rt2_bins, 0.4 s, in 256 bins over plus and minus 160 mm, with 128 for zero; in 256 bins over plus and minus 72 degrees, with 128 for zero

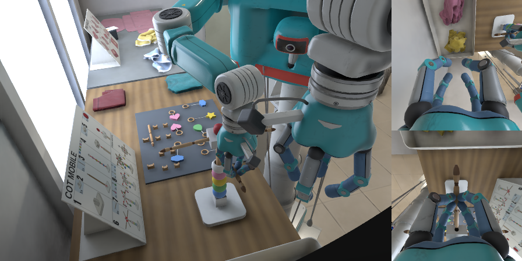R 474 38 297, 0 0 -100, 9 -100 0, 8, tips 0 -11 122, 11 0 122, 0 11 122, -11 0 122. L 603 220 495, 0 0 -100, 0 -100 0, 30, tips 0 22 123, 22 0 123, 0 -22 123, -22 0 123. Base. Camera 873 257 771, -61 -50 -62, -60 80 -6

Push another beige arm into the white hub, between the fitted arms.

0 123 119 129 128 129 124 255 128 128 128 128 128 128 128 128 128 128 128 128 128 128 128 128 128 128 194 128 128 128 128 128 128 128 128 128 128 128 128 128 128 128
